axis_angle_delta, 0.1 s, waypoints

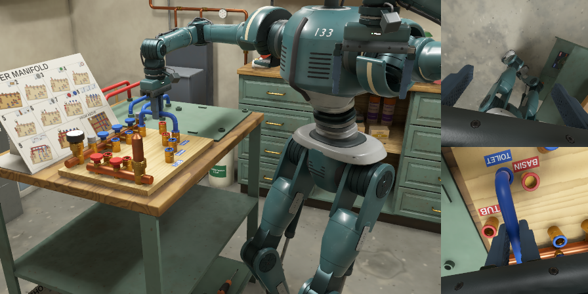R 356 -394 967, 0 0 -100, 87 49 0, 14. L 270 309 1186, 0 1 -100, 58 -82 0, 110. Base. Camera 968 781 1399, -55 -74 -39, -81 59 0

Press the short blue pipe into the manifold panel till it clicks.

right position: 0.0 0.0 -0.6; gripper: 0.7
left position: 0.0 0.0 0.1; rotation: 0.08 0.02 -1.00 0.5
base: 0.0 0.0 0.0
